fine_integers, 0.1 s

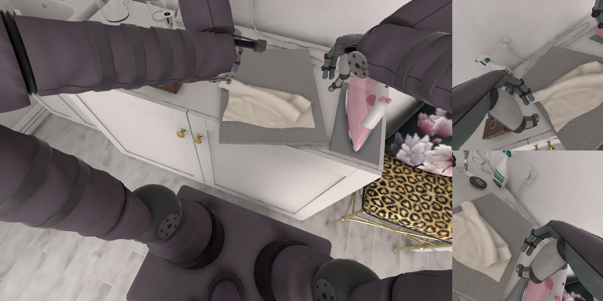R 528 -79 1050, 2 0 -100, 94 35 1, 26, tips 15 21 140, 24 62 140, 6 62 140, -9 32 70, -22 32 63. L 457 176 1050, 2 0 -100, -99 -12 -2, 27, tips 15 -21 140, 24 -62 141, 7 -62 141, -9 -32 70, -22 -32 63. Camera 31 23 1477, 43 17 -89, 36 -93 0
52795,-7875,104976,17806,25745,160,2649,1535,2094,13984,2374,6248,14048,597,6237,14035,-915,3240,7022,-2192,3199,6285,45670,17629,104969,-23475,20709,-174,2659,1539,-2088,13983,2354,-6248,14063,655,-6247,14054,-911,-3187,7019,-2206,-3151,6313

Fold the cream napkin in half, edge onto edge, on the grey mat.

52796,-7892,104701,17808,25746,162,2649,1539,2105,13985,2385,6232,14068,644,6245,14052,-912,3234,6955,-2191,3141,6318,45640,17601,104787,-23471,20709,-176,2650,1532,-2139,13934,2362,-6242,14027,607,-6243,14058,-912,-3185,6955,-2209,-3147,6238
